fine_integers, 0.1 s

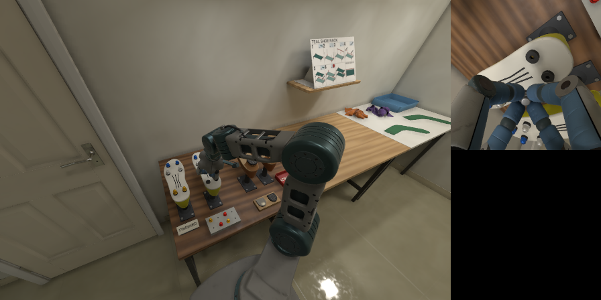R 526 -1 244, 41 2 -91, -15 99 -5, 11, tips 0 -16 155, 15 0 155, 0 15 155, -15 0 155. Base. Camera 19 130 794, 71 -30 -64, -39 -92 0
52556,-80,24381,-2145,27157,-227,1147,0,-1551,15534,1487,0,15522,0,1496,15518,-1494,0,15521,0,0,0

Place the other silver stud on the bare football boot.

56110,-1092,24319,-3578,28342,-394,0,0,-911,15242,479,0,14933,0,484,14937,-468,0,14934,0,0,-4
